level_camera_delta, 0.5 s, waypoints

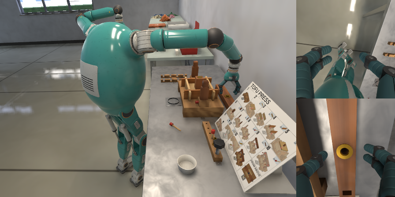R 504 606 1073, 0 100 2, 100 0 -5, 73, tips 0 -46 146, 12 45 147, -12 45 147. L -236 350 1554, 0 100 1, 100 0 4, 56, tips 0 37 146, 12 -36 147, -12 -36 146. Base. Camera 1418, -2 51 86, 100 5 0

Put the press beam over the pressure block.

R497541494500500500501t500499500i500500500m500500500 L500500500500500500501t500501500i500500500m500500500 B500500500
